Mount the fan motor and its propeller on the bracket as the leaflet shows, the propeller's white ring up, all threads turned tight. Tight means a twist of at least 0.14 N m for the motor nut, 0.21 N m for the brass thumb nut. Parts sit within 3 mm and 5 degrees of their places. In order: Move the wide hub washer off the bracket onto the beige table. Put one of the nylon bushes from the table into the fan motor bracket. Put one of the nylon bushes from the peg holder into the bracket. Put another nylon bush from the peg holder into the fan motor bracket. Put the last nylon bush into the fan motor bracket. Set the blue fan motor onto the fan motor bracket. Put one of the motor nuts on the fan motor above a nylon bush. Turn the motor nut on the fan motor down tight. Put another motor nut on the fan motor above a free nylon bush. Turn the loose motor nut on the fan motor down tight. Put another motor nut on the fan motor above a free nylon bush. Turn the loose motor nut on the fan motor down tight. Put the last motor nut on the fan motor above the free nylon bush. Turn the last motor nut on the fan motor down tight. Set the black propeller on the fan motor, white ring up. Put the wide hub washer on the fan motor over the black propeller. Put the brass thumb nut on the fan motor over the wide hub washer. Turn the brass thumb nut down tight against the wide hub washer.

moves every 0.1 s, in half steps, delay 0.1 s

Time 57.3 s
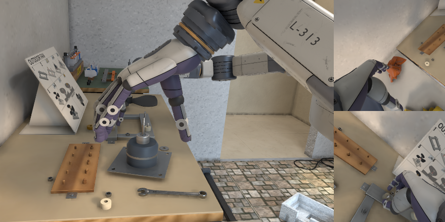C518 R457589491500600500401500486016t515526624i515568625m507545563r490542556l478542551e558540524 L493538346500600500600500496096t515512623i521394624m504394625r487393622l472396602e563527286

R515490389t500496501m499500506r500498507l500499503 L509500446500502500500
R516490387500496500500i500502501m499500506l500499503 L505500462
R516492385m500500502l500500502 L503500479
R516494387499496499500m500500502r500500502
R516496385m500500502r500500502l500500502
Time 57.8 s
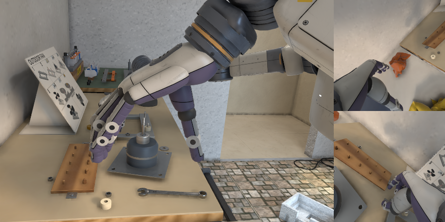C518 R460586466499600500401499484022t515522625i515572626m506544572r490540564l478540556e553541518 L495538333500600500600500494096t515512623i521394624m504394625r487393622l472396602e573526279

R516496387501496499500m500499503e465502446
R516498385m500500502l500500502e465502441
R517500383500496500500m500500501e464502435
R517504383e469508431
R515506386500498500500e470506426
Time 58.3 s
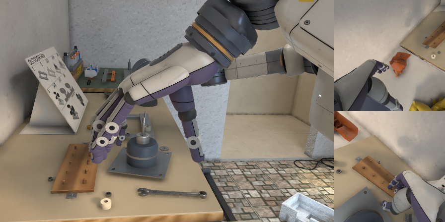C518 R464585434500600500402500481021t515522625i515572626m506544574r490540566l478540559e542542500 L495538333500600500600500494096t515512623i521394624m504394625r487393622l472396602e573526279

R517510386500496500500l501499501
R516510387
R518514389 L500500500
R515516395500498500500
R514514407500496500500e488500427
